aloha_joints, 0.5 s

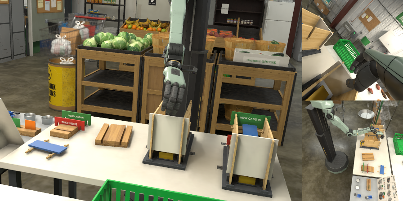R joints -24 32 78 -2 -58 -12, 771 305 225, 30 -4 -95, 81 53 23, 32, tips 20 32 149, 27 85 150, 6 82 150, -16 88 146. Torso joints 751. Base. Camera 1909 780 624, -86 -42 -29, -46 88 7
[-0.414, 0.554, 1.358, -0.038, -1.011, -0.207, 0.28, 0.020, 0.032, 0.149, 0.027, 0.085, 0.150, 0.006, 0.082, 0.150, -0.016, 0.088, 0.146, 0.751, 0.000, 0.000, 0.000]

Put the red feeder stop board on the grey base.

[-0.268, 0.395, 1.603, 0.152, -0.950, -0.358, 0.27, 0.020, 0.032, 0.148, 0.027, 0.082, 0.150, 0.006, 0.082, 0.150, -0.016, 0.082, 0.146, 0.751, 0.000, 0.000, 0.000]
